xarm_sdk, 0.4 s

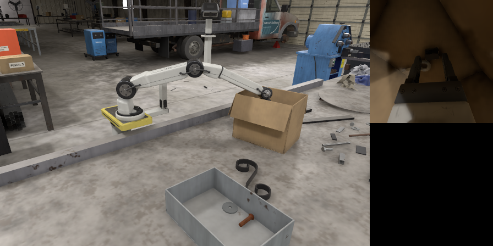R 525 497 952, 19 -3 -98, -37 -93 -5, 42. Camera 1178 -471 1488, -73 55 -41, 60 80 0
arm.set_servo_cartesian([524.8, 497.5, 952.4, -177.2, -10.8, -22.3])
arm.set_gripper_position(531)

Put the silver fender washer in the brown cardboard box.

arm.set_servo_cartesian([526.9, 504.1, 1044.0, -177.3, -10.7, -22.3])
